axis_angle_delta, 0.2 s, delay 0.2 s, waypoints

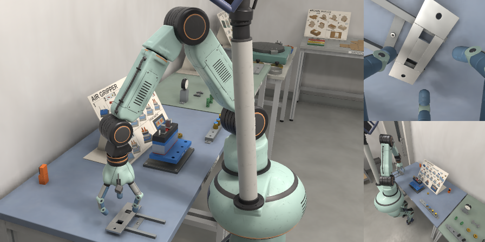R 266 316 53, -1 -1 -100, 100 -1 -1, 81, tips 0 -49 147, 42 24 146, -42 24 147. Base. Camera -218 1173 768, 30 -86 -41, -94 -34 3

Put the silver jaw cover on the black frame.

position: 0.1 0.5 -1.2; rotation: 0.99 -0.13 0.00 0.5; gripper: 8.1; thumb: 0.0 0.0 0.0; index: -0.1 0.0 0.0; middle: 0.0 0.1 0.0
base: 0.0 -0.1 0.0
